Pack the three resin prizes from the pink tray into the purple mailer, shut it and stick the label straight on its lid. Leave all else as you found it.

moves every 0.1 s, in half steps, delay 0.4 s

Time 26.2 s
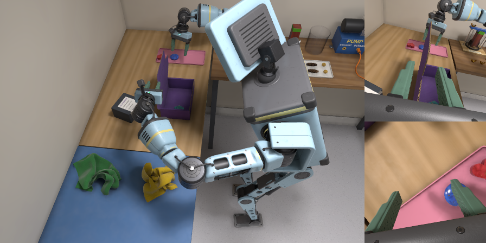C553 R484781591482594471417501556078e569731595 L461734479511526596599500488034e502731366

R496502504
hold
hold
R500518500500500500496
R501536499
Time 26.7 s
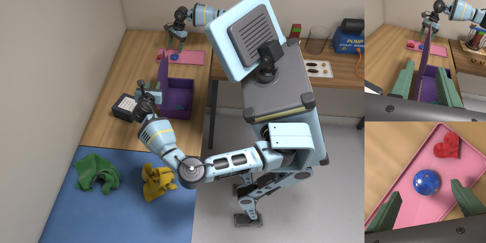C553 R478786605478595479431500573078e563732593 L461734480511526596599500488034e502731366

R499546496
R496548496
R494544494
R496532493
R496516496
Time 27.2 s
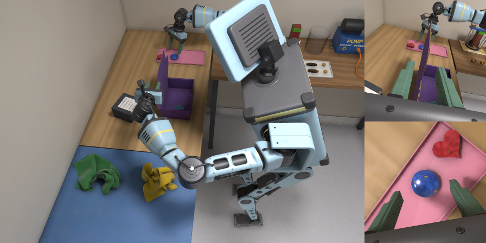C553 R477790604478595479431500573074e563733593 L461734480511526596599500488034e502732366

hold
hold
R500500500500500500469
hold
hold
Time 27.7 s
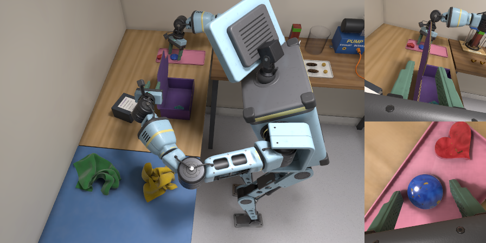C553 R476800603478595479431500573074e561736592 L461734480511526596599500488034e502731366

hold
hold
hold
hold
hold
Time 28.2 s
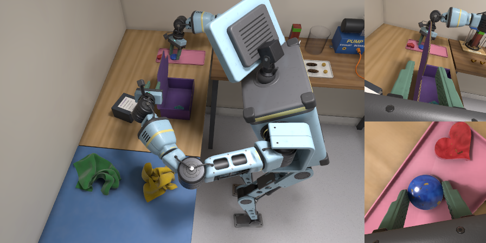C553 R476800603478595479431500573052e561736592 L461734480511526596599500488034e502731366

R501480499
R504460493500498500500
R510436479499494501500
R514422463499486501500
R525432446497476500500
R533452432496468501500
R536468429494464503500
R537472427493462502500
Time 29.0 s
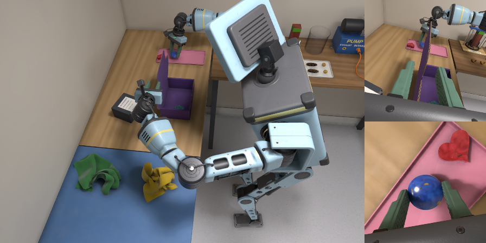C553 R477792601478595478430500571051e564733593 L461734480511526596599500488034e502732366

R537476425494462500500
R534476425496464501500
R533478418496464501500
R530482406496466501500
R518488398497474500500
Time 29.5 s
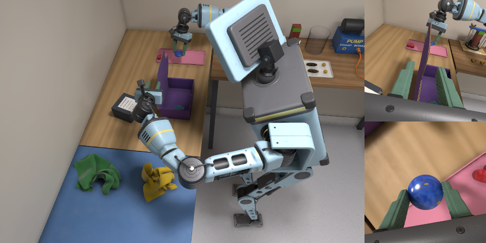C553 R486778583484594470412500548051e572730595 L461734480511526596599500488034e502732366

R507494395500482500500e473492496
R497500394503490500500e459496491
R490504393503496500500e450500488
R487508396504498499500
R487506396504498499500
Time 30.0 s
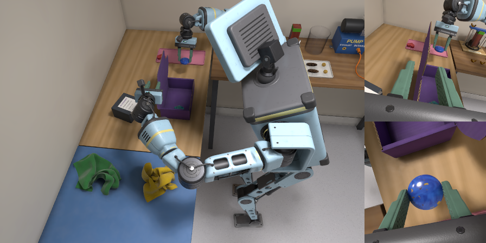C553 R494773559493593464402500518051e573730596 L462734480511526596599500488034e502732366

R489508397504498499500
R489506405503498500500
R491504427503498500500
R494504452e462494479
R498502476
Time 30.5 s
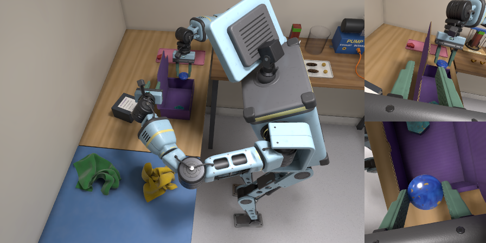C553 R492774530496594467401500513051e558730591 L461734480511526596599500488034e502731366

hold
R500498500
hold
R499504501
R496518499
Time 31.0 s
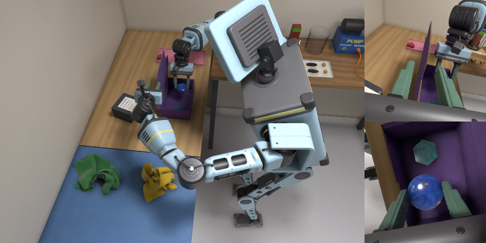C553 R490776513497595469401500512051e545730585 L461734480511526596599500488034e501732366

R496536496
R491564492
R487582490501500501500
R490580493
R494566497
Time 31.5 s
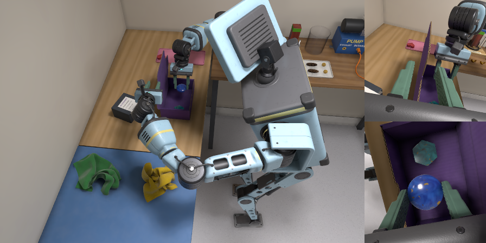C553 R490777513497595469401500512051e545730585 L461734480511526596599500488034e501732366

R499546499
R500528500500500500516
hold
R500502500
hold
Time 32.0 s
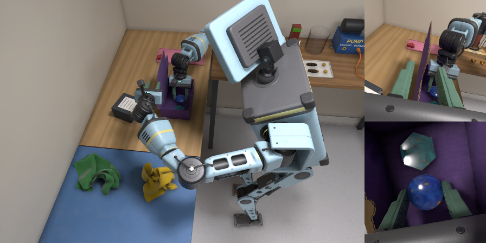C553 R487796511497595470401500512051e542738583 L461734480511526596599500488034e501732366

hold
hold
R501482501
R503460503
R506434503e506468506
R507414504500500500511
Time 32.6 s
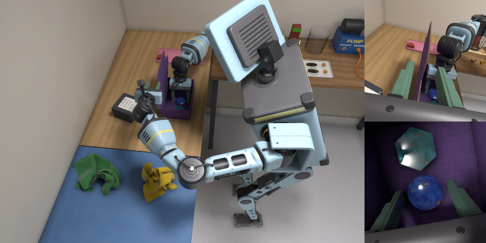C553 R488800511497595470401500512067e542739583 L461734480511526596599500488034e501732366

R509408520499500501500
R513420541497500500500
R514448569496502499500
R513478593496502499500
R513492604494502500500
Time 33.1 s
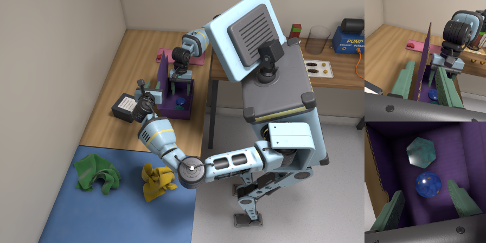C553 R489784512496595470401500512075e544733584 L461734480511526596599500488034e502731366

R513492604494502500500
R513492604497502500500
R508494603497502500500
R500496603497506500500
R487494602497510500500
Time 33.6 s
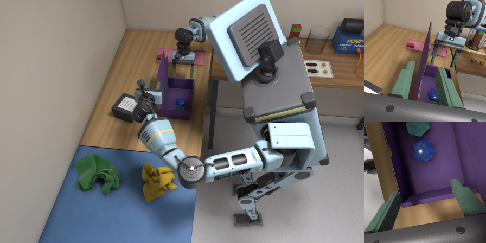C553 R492774534495594465401500513078e559730592 L461734480511526596599500488034e502731366

R469496598499514499500
R450498591501518499500e474494495
R435500584503524500500
R426502579504526499500
R423510576506530497500
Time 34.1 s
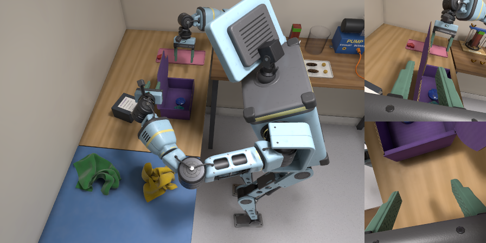C553 R492772563493592463402500519078e571730595 L462734480511526596599500488034e502731366

R423516573507532498500
R432526570507536498500
R440536564506536500500
R451544559507536498500
R461546551507534498500
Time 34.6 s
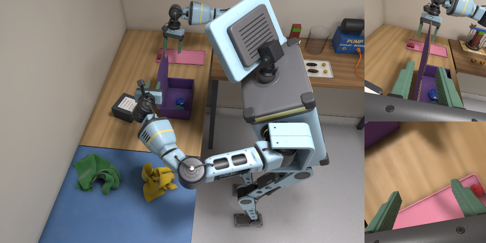C553 R473773585486593467409502542078e558729591 L461734480511526596599500488034e502731366

R472538537506526500500
R481526523503518500500
R490512510503510500500
R497504503
hold
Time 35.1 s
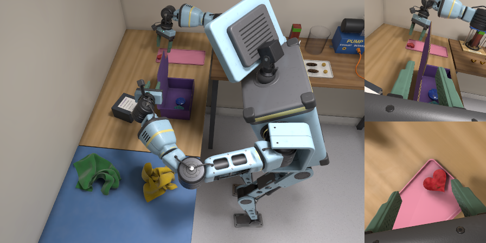C553 R460784602479595476427501568078e543732584 L461734480511526596599500488034e502731366

hold
R499502499500506500486
R497504500500512500500
R499506501500520500500
R500508500500528500500
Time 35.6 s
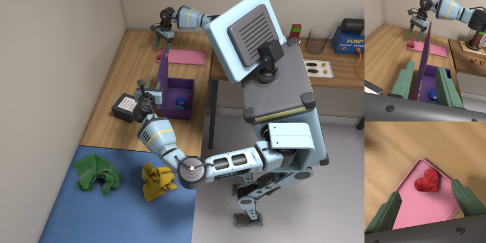C553 R459786604478595479431500573078e540733582 L461734480511526596599500488034e502731366

R500510500500534500500
R499510501500536500500
R499510501501534501500
R500510500500534503500
R501510501499536501500
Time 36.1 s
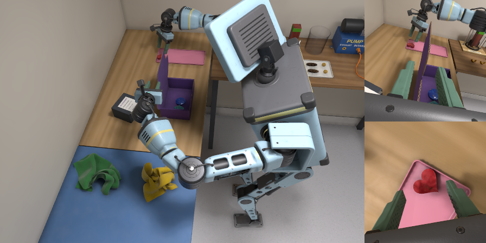C553 R458788604474595483446500584064e543733584 L461734480511526596599500488034e502732366

R499510501500536500500
R499510501500534500500
R500510503500534500500e507494504
R501510501500534500500
R500510500500536500500
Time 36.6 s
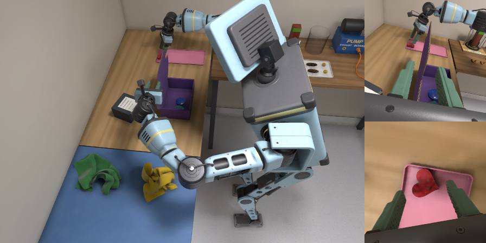C553 R458791604470595493477500597064e548734587 L461734480511526596599500488034e502732366

R500510500500534500500
R501510501500532500500
R499516504501528501500
R494522503500520500500
R493526502500510500500
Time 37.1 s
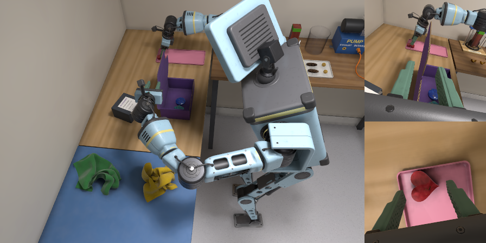C553 R458793605469595503510500599064e550734588 L461734480511526596599500488034e502732366

R493526502
R496516501
hold
R500500500
R500500500500500500473
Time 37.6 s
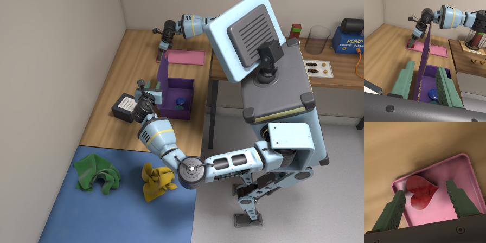C553 R457799605471595509529500596064e548735587 L461734480511526596599500488034e502732366

hold
hold
hold
hold
hold
R501482499
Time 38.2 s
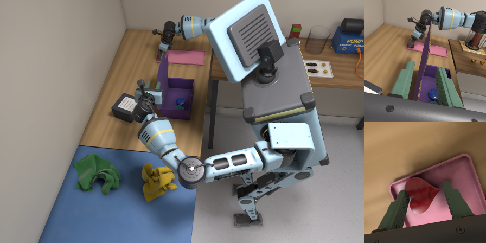C553 R457800605470595509529500596049e548736586 L461734480511526596599500488034e502732366

R503460497500498500500
R504434493500492500500
R508420489500486500500
R513432484499476501500
R515456481497468500500
R515474481497464500500
